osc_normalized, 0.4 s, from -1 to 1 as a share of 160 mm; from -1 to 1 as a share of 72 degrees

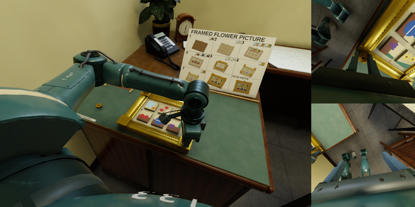R 374 -184 1047, 0 0 -100, 0 -100 0, 110. L 399 147 816, 0 0 -100, 82 57 0, 25. Base. Head 37 43. Camera 96 51 1273, 58 44 -68, 61 -80 0

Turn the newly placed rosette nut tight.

[0.000, 0.000, 0.000, 0.000, 0.000, 0.000, -1.00, -0.004, 0.006, -0.005, -0.001, -0.001, 0.481, 0.27, 0.000, 0.000, 0.000, 0.000, 0.000]
